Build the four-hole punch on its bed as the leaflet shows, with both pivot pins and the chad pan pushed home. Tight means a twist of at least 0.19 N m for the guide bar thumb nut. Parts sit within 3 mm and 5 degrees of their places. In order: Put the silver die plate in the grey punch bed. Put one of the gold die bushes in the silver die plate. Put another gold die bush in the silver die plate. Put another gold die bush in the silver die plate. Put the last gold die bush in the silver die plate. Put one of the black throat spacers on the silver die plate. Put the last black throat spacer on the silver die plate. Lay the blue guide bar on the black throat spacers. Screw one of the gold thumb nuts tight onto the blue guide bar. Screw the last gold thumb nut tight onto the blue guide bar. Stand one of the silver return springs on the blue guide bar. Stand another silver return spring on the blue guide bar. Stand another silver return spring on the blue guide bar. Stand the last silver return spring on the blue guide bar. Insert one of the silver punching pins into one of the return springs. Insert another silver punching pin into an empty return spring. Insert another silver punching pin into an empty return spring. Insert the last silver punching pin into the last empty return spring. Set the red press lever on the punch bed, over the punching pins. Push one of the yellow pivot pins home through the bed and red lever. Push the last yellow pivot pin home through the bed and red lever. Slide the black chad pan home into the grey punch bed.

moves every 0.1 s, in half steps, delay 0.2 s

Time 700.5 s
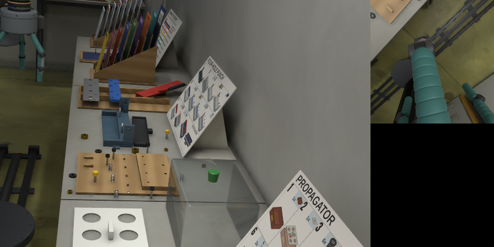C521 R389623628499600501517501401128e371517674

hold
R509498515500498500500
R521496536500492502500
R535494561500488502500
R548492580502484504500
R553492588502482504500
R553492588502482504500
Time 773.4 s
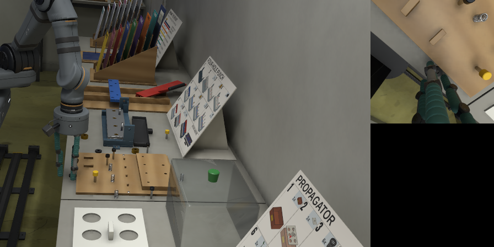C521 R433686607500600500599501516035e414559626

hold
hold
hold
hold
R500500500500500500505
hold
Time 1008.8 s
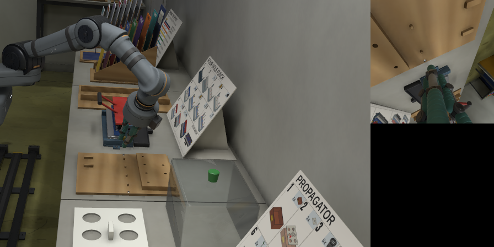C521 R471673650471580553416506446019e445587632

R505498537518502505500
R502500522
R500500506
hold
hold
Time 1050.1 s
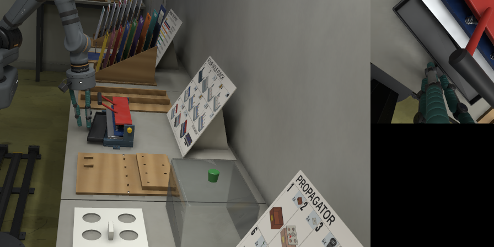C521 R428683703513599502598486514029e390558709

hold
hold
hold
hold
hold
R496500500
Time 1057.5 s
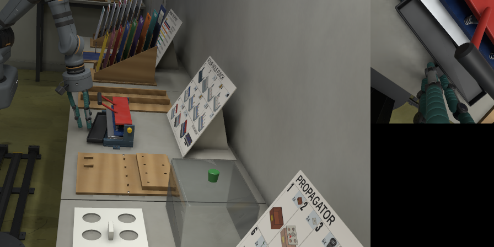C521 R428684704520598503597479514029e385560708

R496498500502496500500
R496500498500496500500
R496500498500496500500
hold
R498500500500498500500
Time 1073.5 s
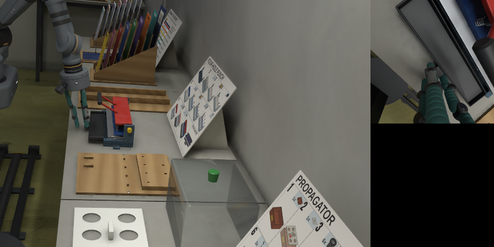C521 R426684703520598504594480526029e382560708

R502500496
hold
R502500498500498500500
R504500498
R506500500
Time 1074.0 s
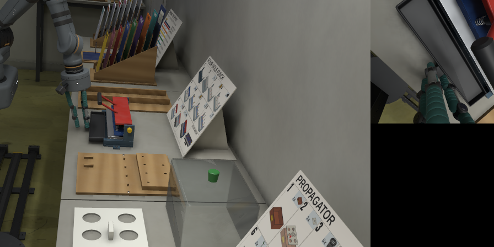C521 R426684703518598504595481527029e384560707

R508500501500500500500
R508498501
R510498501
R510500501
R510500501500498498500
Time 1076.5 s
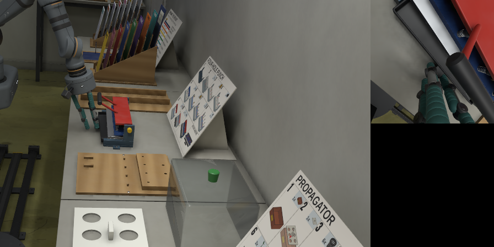C521 R435685704529595508591470527029e380565705

R506498502502498496504
R510500503502498496500
R510498503500500496490
R510498503
R510498503
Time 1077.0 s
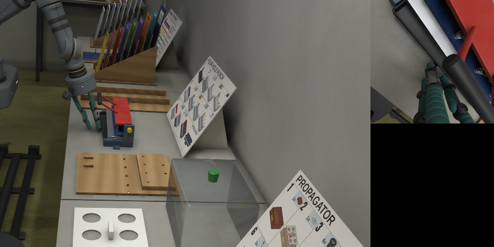C521 R436685704532594509590467526029e379566705

hold
R506500498500496498500
R504500498500496498504
R504498498
hold
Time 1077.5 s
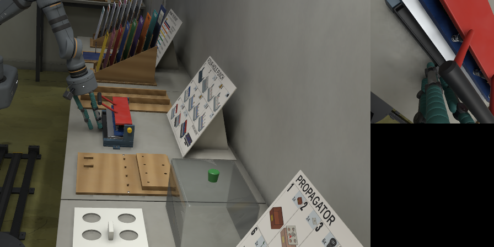C521 R437685704533594508591466526029e379567705

R504498500500498498490
hold
R504498498500496498500
hold
R504498500500496498504
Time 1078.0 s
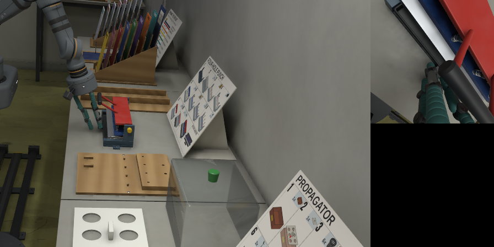C521 R438685704533594508590466525029e379567705

hold
R504498500500498498490
hold
hold
hold
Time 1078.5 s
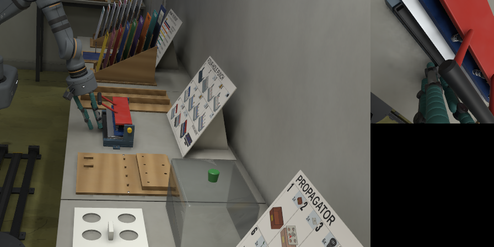C521 R438685704533594508590466526029e379567705

hold
R502498498500496498510
R500498498500496498505
R498498500
R498500500
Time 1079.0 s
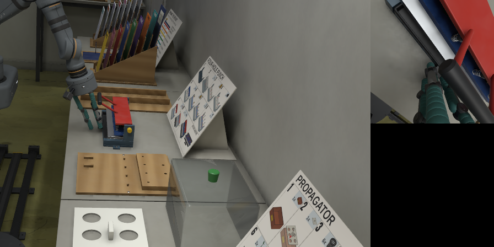C521 R438684704534594509590465527032e378567705

R498500500500500500500
hold
hold
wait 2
R480484496
R460460493500502502536
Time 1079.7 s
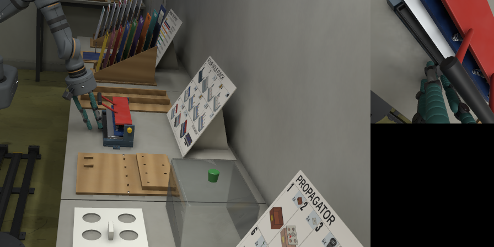C521 R437684704534594509590465527034e378567704

R458430495499506508500
R468408497497512512500
R474402496497514516500
R472404494497514516500
R475420490497512514500
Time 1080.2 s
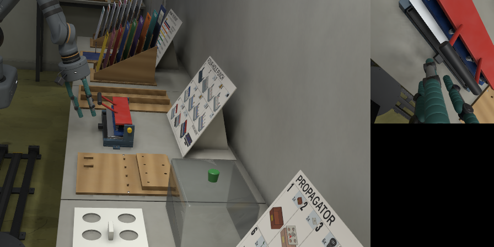C521 R429667703530595506593469522055e367550711

R485440493499508512500
R494468498
R500490500500502504500
R500500500
hold
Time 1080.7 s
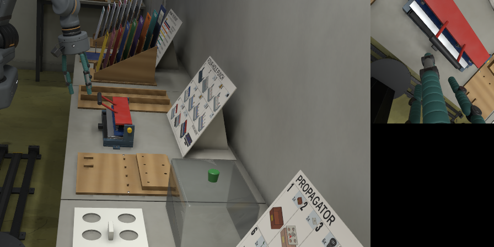C521 R425651702522598502596478515070e360546714

hold
hold
hold
hold
hold
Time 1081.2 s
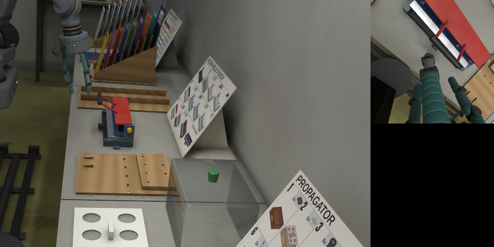C521 R425651702521598502597479515070e361546714

hold
hold
hold
hold
hold
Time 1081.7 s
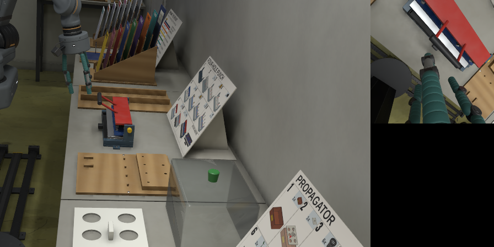C521 R425651702521598502597479515070e361546714

done
